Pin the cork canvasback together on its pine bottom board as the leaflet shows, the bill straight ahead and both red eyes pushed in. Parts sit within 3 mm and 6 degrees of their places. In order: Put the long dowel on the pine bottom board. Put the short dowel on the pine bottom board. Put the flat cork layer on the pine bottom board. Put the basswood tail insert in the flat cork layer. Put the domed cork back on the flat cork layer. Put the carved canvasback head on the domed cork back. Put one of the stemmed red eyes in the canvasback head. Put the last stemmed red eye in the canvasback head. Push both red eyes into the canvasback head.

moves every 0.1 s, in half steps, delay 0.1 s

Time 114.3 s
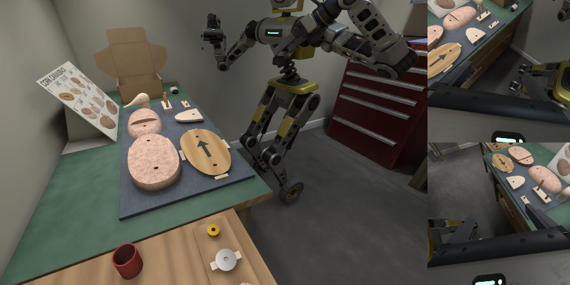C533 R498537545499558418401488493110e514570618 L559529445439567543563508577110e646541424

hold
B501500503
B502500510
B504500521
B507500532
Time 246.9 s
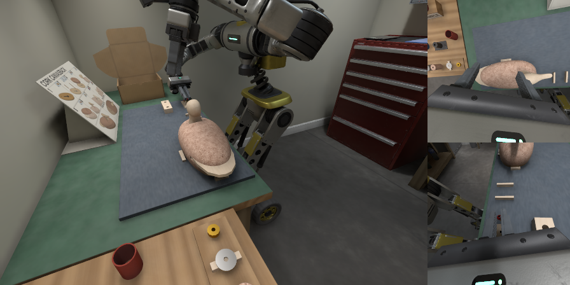C533 R464583486537557427418484445011e458543594 L472531385472594480496520598080e547512372

R532462422498484556500
R533460417496482560500
R531458416499482559500
R531456416502480558500
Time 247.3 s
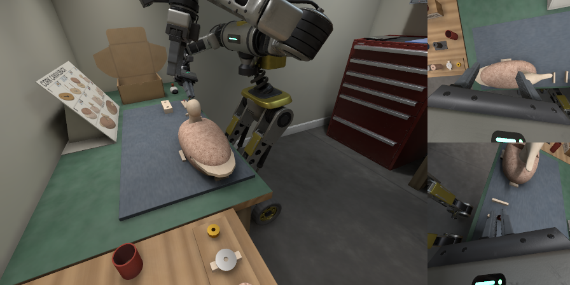C533 R471574468520568429440451436011e447542575 L472531385472594480496520598080e547512372

R531456416506478558500
R533458417509478558500
R533458417512478557500
R532458419515476554500e506418347
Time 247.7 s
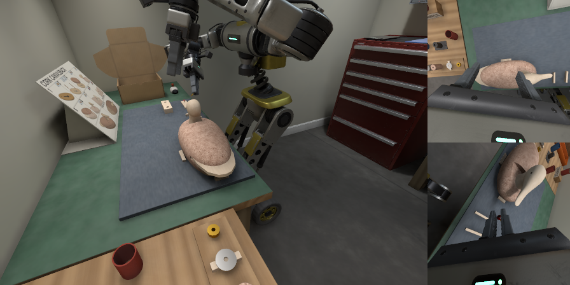C533 R479565450499575434478436427011e440532541 L472531385472594480496520598080e547512372

R532458422516476553500e519412364
R531460428515478547500
R526466441512482539500
R519474453510486531500
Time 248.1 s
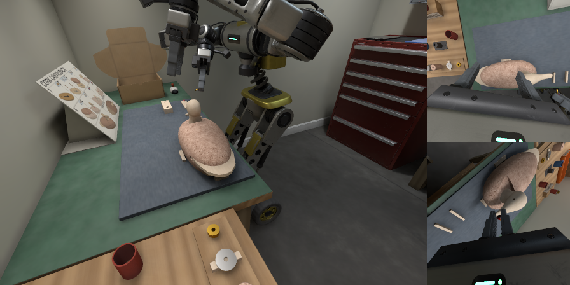C533 R485556433480578441515443419011e447515515 L472531385472594480496520598080e547512372

R513482468506490522500
R508488482502494513500
R502494492502496505500
hold
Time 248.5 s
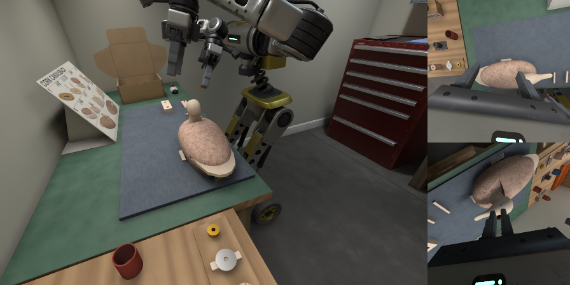C533 R488552427472577443529450418011e452510509 L472531385472594480496520598080e547512372

R501500498
hold
R500502500
R502508497499500502500
R503516490498502503500
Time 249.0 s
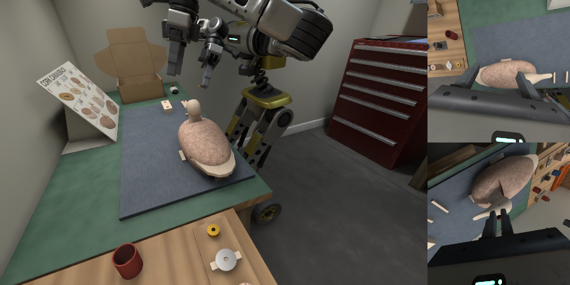C533 R488552427472577443529450418011e452511508 L472531385472594480496520598080e547512372

R505530482497502505500
R507544476495502509500
R507546474497502510500
R506540478497500510500
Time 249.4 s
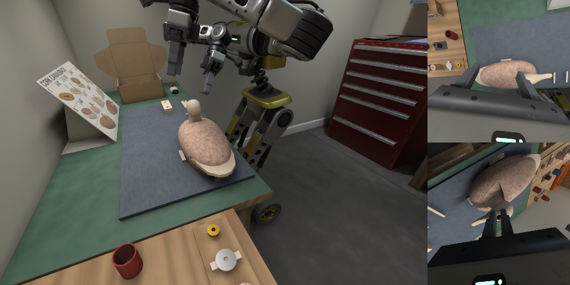C533 R489560423468574442531450419011e455514503 L472531385472594480496520598080e547512372

R496528482
R488514489499500502500
R488504493
R489502496
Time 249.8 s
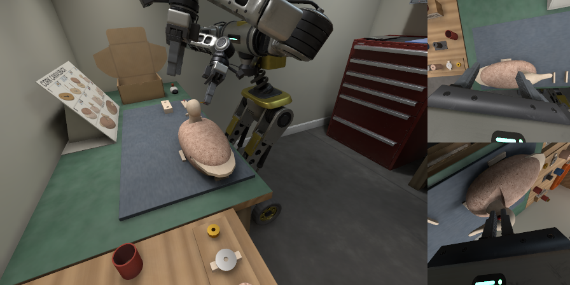C533 R488565419465572441532450420011e456516501 L472531385472594480496520598080e547512372

R489500496
R488500498
R488500498
R489500496
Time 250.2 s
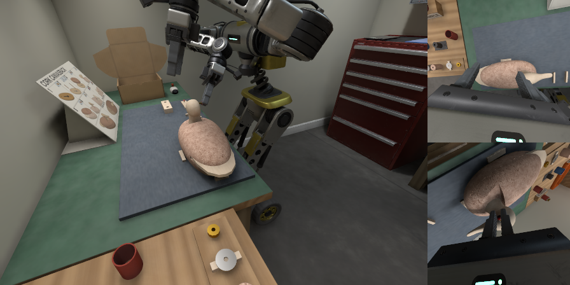C533 R486565418465572441532450420011e455516502 L472531385472594480496520598080e547512372

hold
hold
R500500500
hold
R500500500500500500508
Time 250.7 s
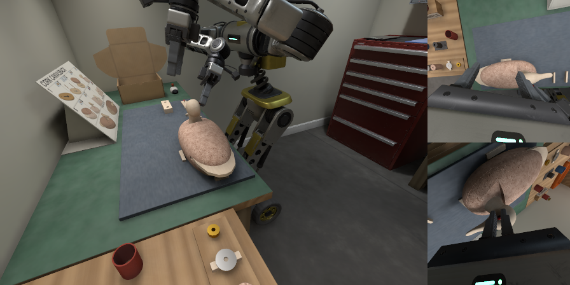C533 R485565418465572441532450420011e455516503 L472531385472594480496520598080e547512372

hold
hold
hold
R502500501
R506500501
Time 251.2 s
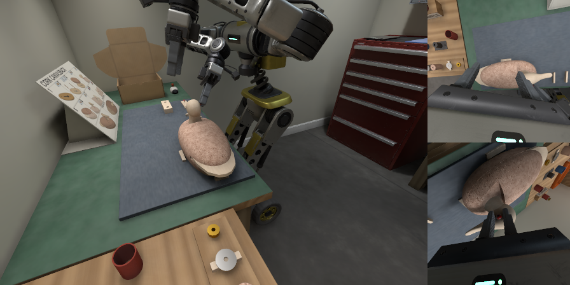C533 R485565418465573441532450420019e455516503 L472531385472594480496520598080e547512372

R510500503501500498500
R510500503503498495500
R510500503504494489500
R507498504505492482500
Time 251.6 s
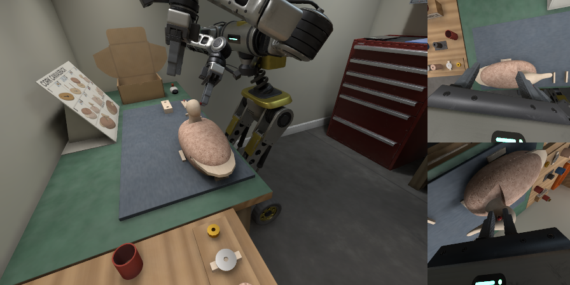C533 R487565418468574441532450419019e455516503 L472531385472594480496520598080e547512372

R507498504505490482500
R505500503505492487500
R504500500503496490500
R502498501
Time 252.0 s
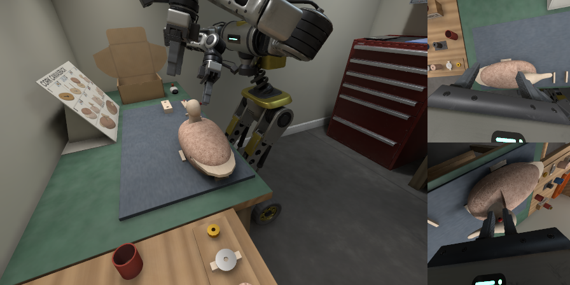C533 R488565419480580443531450419019e453517506 L472531385472594480496520598080e547512372

hold
R500500500
R500500500500500500495
hold
